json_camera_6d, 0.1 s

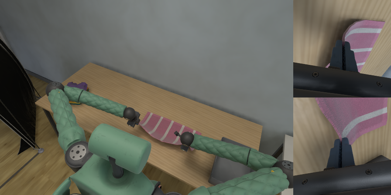R 280 334 1384, 16 39 91, 45 -84 29, 3. L -74 197 1521, 22 42 88, 44 -85 30, 3. Base. Camera 1332, 1 -72 -70
{"right": {"position": [0.280, 0.334, 1.384], "rotation": [-0.880, -0.361, 0.309, 0.449, -0.845, 0.291], "gripper": 0.003}, "left": {"position": [-0.074, 0.197, 1.521], "rotation": [-0.874, -0.322, 0.366, 0.436, -0.850, 0.296], "gripper": 0.003}, "base": [0.000, 0.000, 0.000]}

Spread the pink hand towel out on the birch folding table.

{"right": {"position": [0.283, 0.332, 1.388], "rotation": [-0.880, -0.362, 0.309, 0.453, -0.836, 0.309], "gripper": 0.000}, "left": {"position": [-0.073, 0.194, 1.526], "rotation": [-0.874, -0.321, 0.365, 0.440, -0.841, 0.314], "gripper": 0.000}, "base": [0.000, 0.000, 0.000]}
